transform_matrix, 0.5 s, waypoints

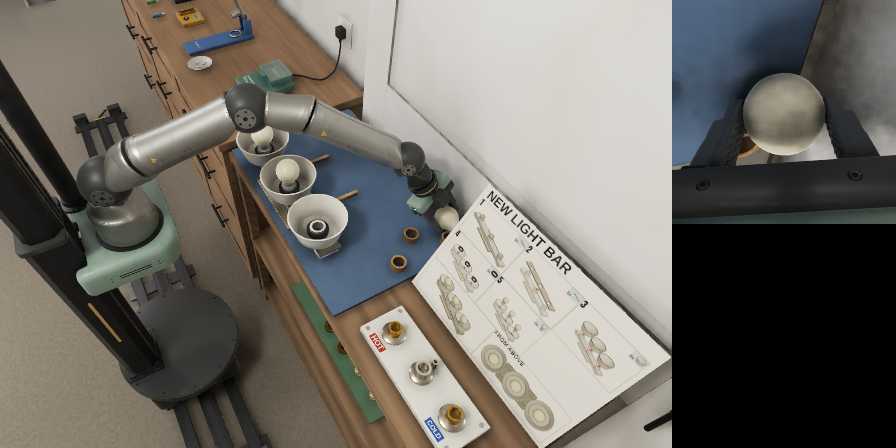R 750 -362 41, 44 -30 -85, 88 30 36, 58. Base. Camera 147 -887 953, 30 55 -78, 88 -47 1
matrix: -0.149 0.885 0.442 0.750 0.905 0.302 -0.299 -0.362 -0.398 0.356 -0.846 0.041; gripper: 0.058
base: 0.000 0.000 0.000

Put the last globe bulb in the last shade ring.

matrix: -0.141 0.887 0.440 0.748 0.907 0.294 -0.302 -0.360 -0.397 0.356 -0.846 0.057; gripper: 0.054
